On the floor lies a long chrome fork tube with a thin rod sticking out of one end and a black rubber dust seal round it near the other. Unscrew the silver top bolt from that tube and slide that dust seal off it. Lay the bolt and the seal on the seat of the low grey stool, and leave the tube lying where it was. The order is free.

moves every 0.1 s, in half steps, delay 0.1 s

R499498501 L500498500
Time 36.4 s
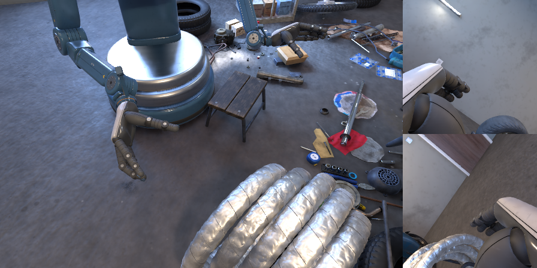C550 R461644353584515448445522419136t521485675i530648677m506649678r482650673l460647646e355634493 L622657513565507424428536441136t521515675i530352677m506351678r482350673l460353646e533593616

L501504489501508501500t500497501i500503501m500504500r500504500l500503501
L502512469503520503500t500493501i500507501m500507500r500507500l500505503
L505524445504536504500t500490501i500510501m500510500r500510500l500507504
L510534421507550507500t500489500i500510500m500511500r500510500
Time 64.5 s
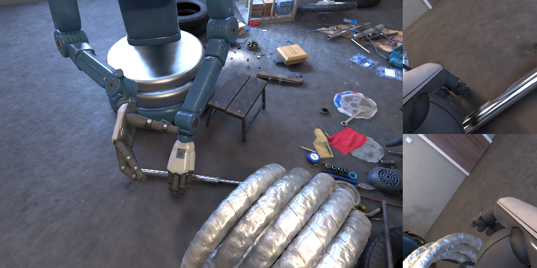C550 R460646353584515448445522419136t521485675i530648677m506649678r482650673l460647646e355636493 L463746391495600501519500598136t522515675i530355678m505341676r482351673l461357648e517635508

Lm500509502
Lm500506501
Lm500504500
Lm500503500
Lm500503500
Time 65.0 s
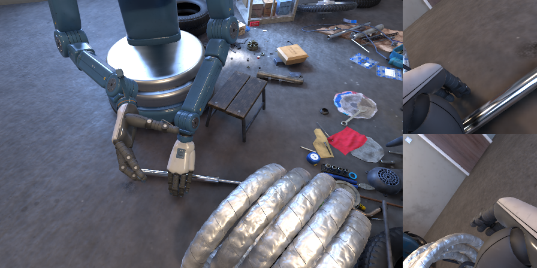C550 R460646353584515448445522419136t521485675i530648677m506649678r482650673l460647646e355636493 L463746391495600501519500598136t522515675i530356678m506350678r482351673l461357648e517635508

hold
hold
hold
hold
Lm500502501
hold
hold
hold
hold
hold
hold
Lm500501500
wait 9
L500498500
L500492500
L500476500e516498499
L501454501m500499500
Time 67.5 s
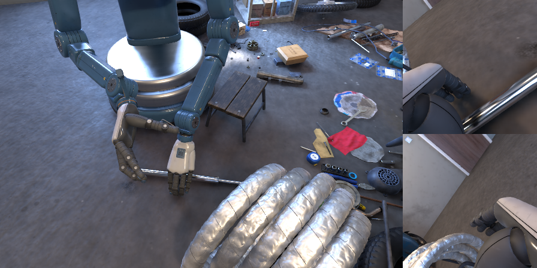C550 R460646353584515448445522419136t521485675i530648677m506649678r482650673l460647646e355636493 L463745391495600501519500598136t522515675i530356678m506352678r482351673l461357648e517635508

L506428500
L517408501
L533396500501498501500
L555404507503494500500
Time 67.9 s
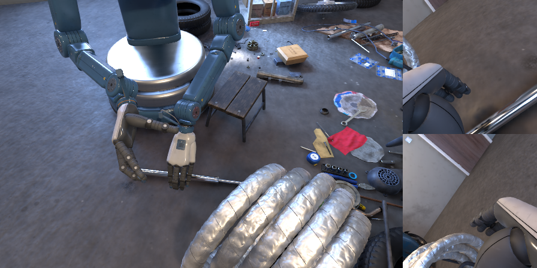C550 R460646353584515448445522419136t521485675i530648677m506649678r482650673l460647646e355636493 L465729391495600500519501598136t522515675i530356678m506351678r482351673l461357648e524635513

L584428510503488500500
L608452513503482500500e565482531
L624468515506478500500
L628472514506478500500
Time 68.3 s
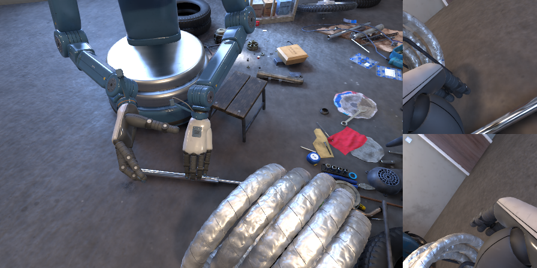C550 R460646353584515448445522419136t521485675i530648677m506649678r482650673l460647646e355636493 L484715394495600501508500600136t522515675i530356678m506351678r482351673l461357648e537632520

L631472514504476499500
L629474516504476499500
L628474517504476499500
L629478521504476496500
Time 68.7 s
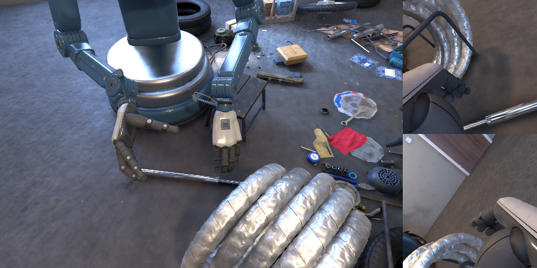C550 R460646353584515448445522419136t521485675i530648677m506649678r482650673l460647646e355636493 L511710397494600502491497600136t522515675i530356678m506351678r482351673l461357648e549628528

L629482524504476496500e548474530
L629486530503476497500
L627490534504476499500
L624494540504476499500
